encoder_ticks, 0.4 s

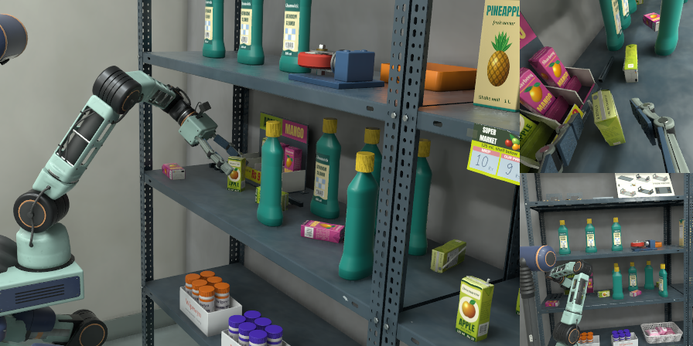R joints 40 32 80 102 -83 94 113, 560 -48 75, 41 -69 -59, -86 -51 -1, 76. Torso joints 43. Base. Camera -351 -1632 532, 52 82 -25, 85 -53 3
2503,2407,2955,3214,1106,3113,3337,76,43,0,0,2048

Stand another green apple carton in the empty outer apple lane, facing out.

2587,2385,3013,3269,1100,3039,3310,76,43,0,0,2048
